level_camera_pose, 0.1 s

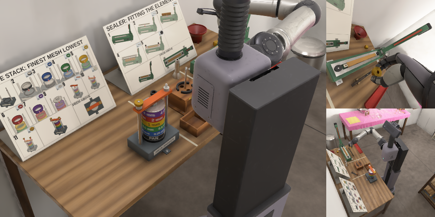R 244 830 1437, 0 100 0, 39 -1 92, 23, tips 13 21 104, 20 56 105, 5 56 105, -8 36 47. Base. Camera 1054, 0 65 76, 100 -1 0
R561708609500600500539499592023t500500500i500500500m500500500r500500500 B500500500

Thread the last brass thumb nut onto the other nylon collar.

R560707609500600500539500592008t500509498i500496499m500495498r500499501
